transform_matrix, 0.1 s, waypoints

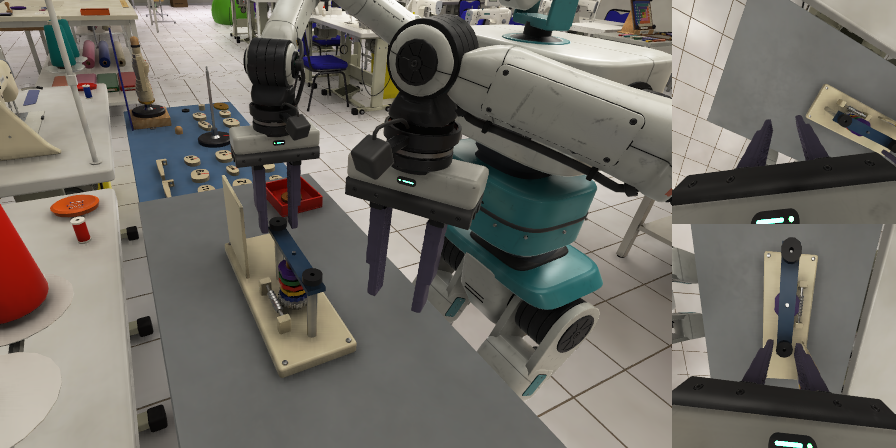R 483 -77 147, 0 0 -100, 100 -9 0, 40. L 434 206 206, 0 1 -100, 57 -82 0, 44. Base. Camera 673 502 532, -39 -75 -54, -90 44 4
right matrix: 0.088 0.996 0.005 0.483 0.996 -0.088 0.001 -0.077 0.002 0.005 -1.000 0.147; gripper: 0.040
left matrix: 0.822 0.569 0.003 0.434 0.569 -0.822 0.006 0.206 0.006 -0.003 -1.000 0.206; gripper: 0.044
base: 0.000 0.000 0.000

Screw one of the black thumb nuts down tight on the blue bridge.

right matrix: -0.348 0.937 0.003 0.483 0.937 0.348 0.003 -0.077 0.002 0.003 -1.000 0.147
left matrix: 0.821 0.571 -0.001 0.435 0.571 -0.821 0.009 0.206 0.005 -0.008 -1.000 0.206
